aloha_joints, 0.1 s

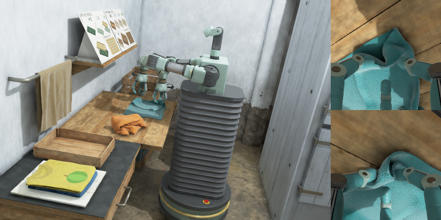R joints 78 30 -91 126 -139 110 151, 367 -95 842, 0 0 -100, 0 100 0, 27, tips 0 -23 145, 18 10 144, -18 11 144. L joints 96 -8 -106 68 -110 89 -41, 532 -114 886, 10 0 -99, 0 -100 0, 42, tips 0 29 146, 25 -14 146, -25 -14 147. Torso joints 330. Base. Camera 107 2066 1593, 9 -93 -35, -98 -14 11
[1.676, -0.134, -1.858, 1.188, -1.917, 1.550, -0.717, 0.30, 0.000, 0.029, 0.146, 0.025, -0.014, 0.146, -0.025, -0.014, 0.147, 1.360, 0.523, -1.588, 2.208, -2.424, 1.929, 2.629, 0.19, 0.000, -0.023, 0.145, 0.018, 0.010, 0.144, -0.018, 0.011, 0.144, 0.330, 0.000, 0.000, 0.000]

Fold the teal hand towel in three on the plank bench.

[1.677, -0.135, -1.858, 1.184, -1.915, 1.551, -0.721, 0.29, 0.000, 0.029, 0.146, 0.025, -0.015, 0.146, -0.025, -0.015, 0.147, 1.362, 0.522, -1.586, 2.208, -2.421, 1.931, 2.630, 0.22, 0.000, -0.024, 0.146, 0.019, 0.011, 0.145, -0.020, 0.011, 0.146, 0.330, 0.000, 0.000, 0.000]
